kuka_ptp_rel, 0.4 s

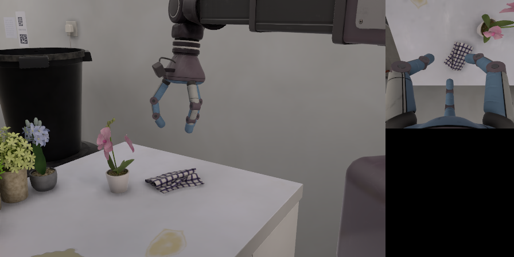R joints -17 147 147 7 -94 2, 727 240 1143, -10 10 -99, 96 26 -7, 68, tips 0 -42 147, 36 21 147, -37 21 146. Torso joints 906. Camera -77 369 1367, 94 -18 -28, -19 -98 0

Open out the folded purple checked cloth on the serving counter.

PTP_REL {A1 0.02, A2 0.0, A3 0.0, A4 0.07, A5 -0.03, A6 -0.02}
SET_torso({t1 -40.0})
